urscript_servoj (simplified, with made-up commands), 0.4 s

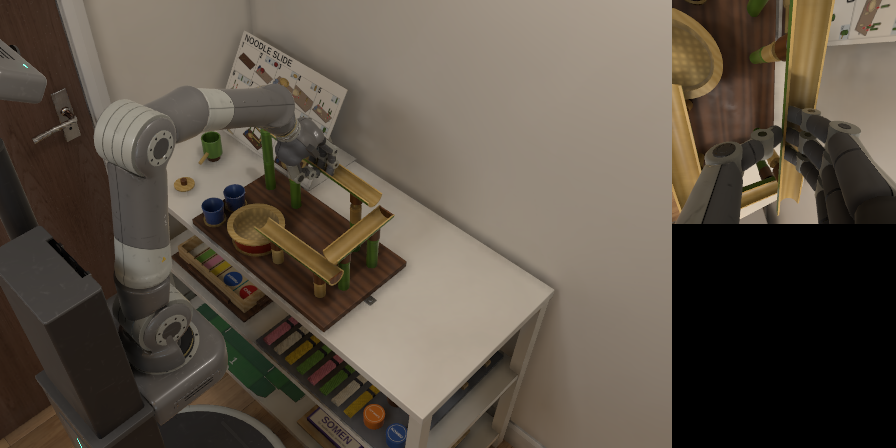R joints 1 3 16 118 -24 38 15, 594 105 239, 47 0 -88, 88 0 47, 0, tips 0 -13 175, 30 9 178, 0 8 178, -30 8 178. Torso joints 640. Base. Camera -287 -853 1371, 49 50 -71, 71 -70 0
servoj([0.0208, 0.0517, 0.2799, 2.0592, -0.4103, 0.6580, 0.2589])
rq_move(255)
set_thumb([0.000, -0.013, 0.175])
set_index([0.030, 0.009, 0.178])
set_middle([0.000, 0.008, 0.178])
set_ring([-0.030, 0.008, 0.178])
set_torso([0.640])
set_base([0.000, 0.000, 0.0000])

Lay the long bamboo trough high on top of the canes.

servoj([0.0183, 0.0599, 0.2785, 2.0729, -0.4163, 0.6323, 0.2801])
set_thumb([0.000, 0.006, 0.165])
set_index([0.030, -0.003, 0.173])
set_middle([0.000, -0.002, 0.173])
set_ring([-0.030, -0.002, 0.173])
set_base([0.000, 0.000, -0.0005])
